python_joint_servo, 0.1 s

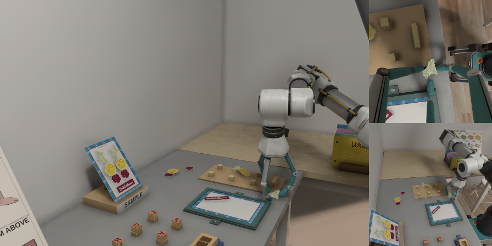R joints 139 32 -87 139 119 -96 -39, 448 -71 15, 2 -21 -98, -82 55 -13, 33, tips 0 -23 199, 20 12 200, -19 11 199. Torso joints 92. Base. Camera 164 818 464, 55 -80 -24, -83 -56 -1
arm.servo_j([2.420, 0.552, -1.522, 2.419, 2.073, -1.682, -0.686])
arm.gripper.move(0.033)
arm.move_thumb(0.000, -0.023, 0.199)
arm.move_index(0.020, 0.012, 0.200)
arm.move_middle(-0.019, 0.011, 0.199)
torso.move(0.092)
base.move(0.000, 0.000, 0.000)

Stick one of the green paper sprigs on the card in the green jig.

arm.servo_j([2.419, 0.551, -1.525, 2.420, 2.073, -1.683, -0.685])
arm.gripper.move(0.027)
arm.move_thumb(0.000, -0.018, 0.199)
arm.move_index(0.015, 0.009, 0.200)
arm.move_middle(-0.016, 0.009, 0.200)
